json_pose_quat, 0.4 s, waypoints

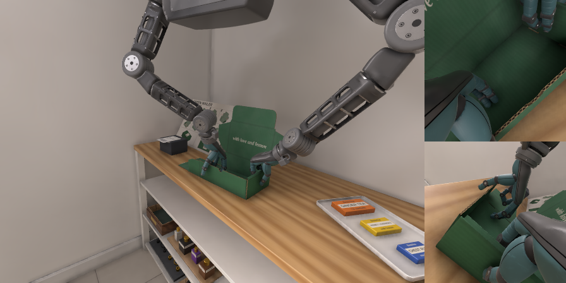R 59 -168 827, 15 12 -98, 9 99 13, 6, tips 17 31 125, 24 51 126, 6 52 125, -10 43 57. L 20 14 812, -34 9 -94, -89 28 35, 75, tips 15 -1 124, 23 -90 126, 6 -91 125, -10 -41 66. Base. Camera -619 -440 1185, 78 56 -29, 59 -81 3
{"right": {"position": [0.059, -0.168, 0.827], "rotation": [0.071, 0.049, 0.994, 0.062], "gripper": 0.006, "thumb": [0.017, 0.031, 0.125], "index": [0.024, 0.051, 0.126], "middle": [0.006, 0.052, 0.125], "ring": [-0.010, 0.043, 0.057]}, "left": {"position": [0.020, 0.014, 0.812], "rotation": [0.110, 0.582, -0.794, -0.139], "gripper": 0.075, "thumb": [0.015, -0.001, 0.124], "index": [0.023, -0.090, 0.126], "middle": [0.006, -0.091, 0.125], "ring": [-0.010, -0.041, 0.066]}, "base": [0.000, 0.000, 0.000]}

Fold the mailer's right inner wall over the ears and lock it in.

{"right": {"position": [0.057, -0.169, 0.816], "rotation": [0.070, 0.049, 0.994, 0.063], "gripper": 0.000, "thumb": [0.018, 0.040, 0.123], "index": [0.023, 0.048, 0.125], "middle": [0.006, 0.049, 0.124], "ring": [-0.010, 0.043, 0.058]}, "left": {"position": [0.015, 0.021, 0.800], "rotation": [0.117, 0.579, -0.791, -0.162], "gripper": 0.078, "thumb": [0.014, -0.002, 0.125], "index": [0.025, -0.096, 0.126], "middle": [0.007, -0.093, 0.125], "ring": [-0.010, -0.041, 0.065]}}
